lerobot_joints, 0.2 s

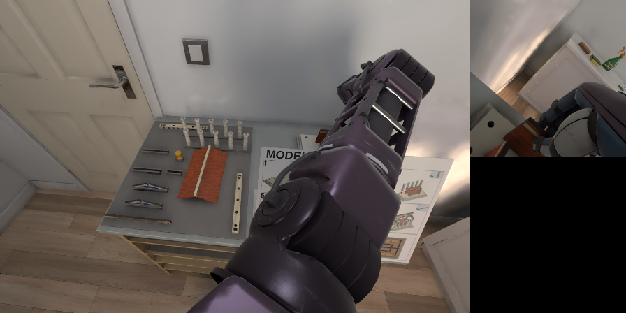R joints 35 100 -102 51 101 -55 109, 20 -748 109, -2 -1 -100, -88 -47 2, 4, tips 12 30 105, 20 47 105, 5 46 106, -8 34 53, -18 33 49. Torso joints 748. Base. Head -56 50. Camera 92 -69 614, 36 -53 -77, -83 -56 0
{"j1.pos": 35.3, "j2.pos": 100.2, "j3.pos": -101.6, "j4.pos": 51.0, "j5.pos": 101.5, "j6.pos": -55.3, "j7.pos": 108.8, "grip.pos": 4, "thumb_x.pos": 12.4, "thumb_y.pos": 30.1, "thumb_z.pos": 104.9, "index_x.pos": 19.7, "index_y.pos": 46.8, "index_z.pos": 105.5, "middle_x.pos": 5.2, "middle_y.pos": 45.7, "middle_z.pos": 105.7, "ring_x.pos": -8.1, "ring_y.pos": 33.7, "ring_z.pos": 53.2, "little_x.pos": -18.1, "little_y.pos": 32.6, "little_z.pos": 48.6, "t1.pos": 747.7, "forward.pos": 0.0, "left.pos": 0.0, "turn_left.pos": 0.0, "pan.pos": -56.2, "tilt.pos": 50.2}

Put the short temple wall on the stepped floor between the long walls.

{"j1.pos": 35.7, "j2.pos": 98.1, "j3.pos": -104.3, "j4.pos": 48.4, "j5.pos": 104.9, "j6.pos": -53.6, "j7.pos": 107.2, "grip.pos": 0, "thumb_x.pos": 12.5, "thumb_y.pos": 33.7, "thumb_z.pos": 103.6, "index_x.pos": 20.1, "index_y.pos": 45.3, "index_z.pos": 104.7, "middle_x.pos": 5.0, "middle_y.pos": 44.2, "middle_z.pos": 105.2, "ring_x.pos": -8.1, "ring_y.pos": 33.7, "ring_z.pos": 53.5, "little_x.pos": -18.0, "little_y.pos": 32.6, "little_z.pos": 49.1, "t1.pos": 747.8, "forward.pos": 0.0, "left.pos": 0.0, "turn_left.pos": 0.0, "pan.pos": -56.0, "tilt.pos": 50.2}
